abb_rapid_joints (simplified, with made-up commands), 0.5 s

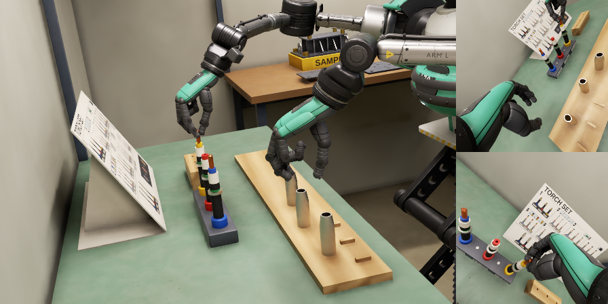R joints 112 30 -101 80 76 -63 51, 645 -89 170, 0 1 -100, 100 8 0, 0, tips 13 40 123, 24 54 125, 6 51 123, -10 43 56, -22 41 51. L joints 125 74 -110 105 98 -58 1, 522 289 180, 0 1 -100, -87 50 1, 34, tips 15 -22 124, 24 -71 125, 6 -71 125, -10 -40 66, -21 -39 59. Torso joints 249. Base. Camera 775 1106 519, -15 -93 -32, -97 20 -12
T_ROB_R: MoveAbsJ [111.8,29.9,-101.2,79.8,75.8,-62.8,51.2], v10, fine, tool0;
T_ROB_R: g_MoveTo 0.0;
T_ROB_R: Set_thumb [13.1,40.3,123.5];
T_ROB_R: Set_index [24.5,53.9,125.5];
T_ROB_R: Set_middle [5.6,50.6,123.5];
T_ROB_R: Set_ring [-10.2,42.9,56.3];
T_ROB_R: Set_little [-22.1,41.2,50.9];
T_ROB_L: MoveAbsJ [124.6,73.8,-109.6,105.5,98.1,-58.2,1.2], v10, fine, tool0;
T_ROB_L: g_MoveTo 34.0;
T_ROB_L: Set_thumb [15.3,-22.4,124.3];
T_ROB_L: Set_index [23.6,-71.5,125.3];
T_ROB_L: Set_middle [6.4,-71.3,125.1];
T_ROB_L: Set_ring [-9.8,-40.1,65.8];
T_ROB_L: Set_little [-21.2,-38.9,59.1];
Set_torso [248.7];
Set_base [0.0,0.0,0.0];

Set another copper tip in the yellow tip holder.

T_ROB_R: MoveAbsJ [112.2,8.6,-105.5,58.3,73.5,-92.8,99.0], v200, fine, tool0;
T_ROB_R: g_MoveTo 0.6;
T_ROB_R: Set_thumb [16.6,51.1,119.6];
T_ROB_R: Set_index [22.2,46.5,122.7];
T_ROB_R: Set_middle [5.6,48.3,122.2];
T_ROB_R: Set_ring [-10.3,43.0,56.2];
T_ROB_R: Set_little [-21.7,41.2,50.8];
T_ROB_L: MoveAbsJ [124.6,73.6,-109.6,105.2,98.2,-58.3,1.1], v10, fine, tool0;
T_ROB_L: g_MoveTo 34.1;
T_ROB_L: Set_thumb [15.4,-22.2,124.3];
T_ROB_L: Set_middle [6.4,-71.4,125.1];
T_ROB_L: Set_ring [-9.6,-40.7,65.3];
T_ROB_L: Set_little [-21.5,-38.9,58.6];
Set_base [0.0,-0.1,0.0];
